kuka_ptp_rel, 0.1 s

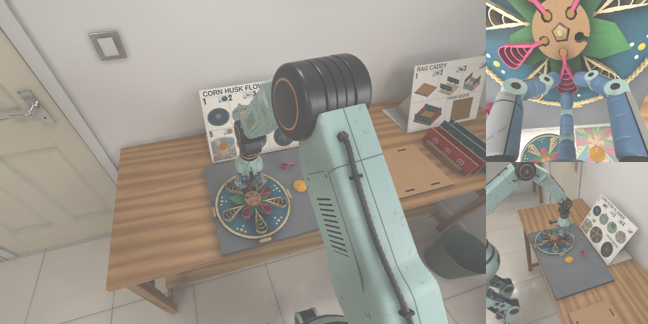R joints -3 40 95 -1 37 -48, 511 29 68, -1 0 -100, 62 78 -1, 20, tips 0 -18 146, 15 9 146, -16 9 146. Torso joints 269. Base. Camera 47 188 755, 62 -19 -76, -29 -96 0

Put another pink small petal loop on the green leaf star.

PTP_REL {A1 0.00, A2 0.17, A3 0.00, A4 0.00, A5 -0.17, A6 0.00}
GRIP(5.6)
